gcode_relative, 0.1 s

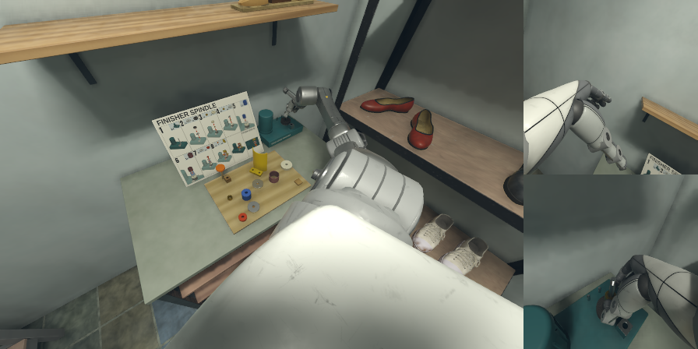R 534 -859 111, 45 10 -88, 21 -98 0, 8, tips 17 34 122, 18 67 124, 7 48 73, -11 45 65. L 505 106 561, 48 -77 -43, -88 -42 -23, 104, tips 9 10 133, 25 -112 135, 6 -113 135, -11 -113 131. Base. Head -53 50. Camera 101 -63 673, 38 -51 -77, -80 -60 0

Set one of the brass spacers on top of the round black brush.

T1 G91 G1 X0.1 Y-0.2 Z-9.6 A0.0 B0.0 C0.0 S0.0
